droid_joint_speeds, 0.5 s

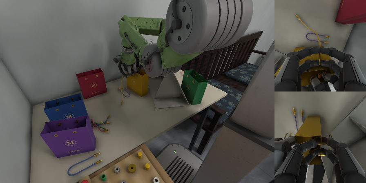R joints -21 11 50 29 135 137 -120, 472 -17 141, -31 -1 -95, 1 -100 0, 0, tips 18 -5 145, 18 7 146, -18 7 146, -18 -5 146. L joints -21 -19 54 66 140 112 -16, 477 61 127, 17 0 -98, 98 0 17, 0, tips 19 6 131, 18 -6 132, -18 -9 131, -18 8 131. Torso joints 823. Base. Camera -82 477 509, 60 -54 -59, -67 -74 -2

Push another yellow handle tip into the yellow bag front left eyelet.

[0.00, 0.00, 0.00, 0.00, 0.00, 0.00, 0.00, 1.00, 0.000, -0.002, 0.001, 0.000, 0.007, 0.005, 0.000, 0.008, 0.007, 0.000, -0.005, 0.003, 0.01, -0.01, 0.00, 0.01, 0.00, 0.00, -0.01, 1.00, 0.000, 0.004, 0.004, 0.000, -0.003, 0.005, 0.000, -0.004, 0.004, 0.000, 0.003, 0.003, 0.000, 0.000, 0.000, 0.000]
